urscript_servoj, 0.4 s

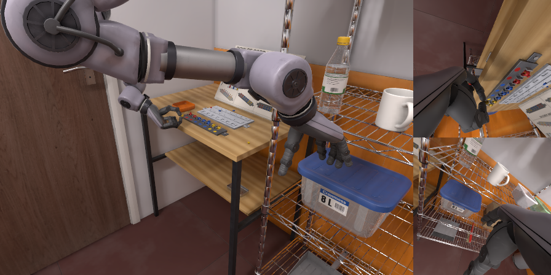R joints -58 0 137 0 -42 0, 167 -271 969, 0 0 -100, 100 0 0, 96, tips 15 -12 123, 26 105 124, 5 106 125, -16 106 122, -40 102 103. L joints -48 33 73 159 -45 45, 111 351 852, 92 -37 11, -3 23 97, 0, tips 16 -36 108, 21 -52 111, 5 -44 68, -12 -41 61, -27 -39 55. Torso joints 638. Base. Camera -213 -615 1273, 36 81 -45, 91 -41 -1
servoj([-1.0099, -0.0011, 2.3925, -0.0008, -0.7373, -0.0001]) # right
rq_move(0) # right
set_thumb([0.015, -0.012, 0.123]) # right
set_index([0.026, 0.105, 0.124]) # right
set_middle([0.005, 0.106, 0.125]) # right
set_ring([-0.016, 0.106, 0.122]) # right
set_little([-0.040, 0.102, 0.103]) # right
servoj([-0.8316, 0.5679, 1.2729, 2.7810, -0.7841, 0.7881]) # left
rq_move(255) # left
set_thumb([0.016, -0.036, 0.108]) # left
set_index([0.021, -0.052, 0.111]) # left
set_middle([0.005, -0.044, 0.068]) # left
set_ring([-0.012, -0.041, 0.061]) # left
set_little([-0.027, -0.039, 0.055]) # left
set_torso([0.638])
set_base([0.000, 0.000, 0.0000])

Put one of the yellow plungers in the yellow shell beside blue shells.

servoj([-1.0095, -0.0021, 2.3927, -0.0002, -0.7378, -0.0013]) # right
servoj([-0.8395, 0.5412, 1.3434, 2.7817, -0.7449, 1.0965]) # left
set_thumb([0.017, -0.039, 0.107]) # left
set_index([0.021, -0.049, 0.109]) # left
set_middle([0.005, -0.043, 0.068]) # left
set_ring([-0.011, -0.041, 0.061]) # left
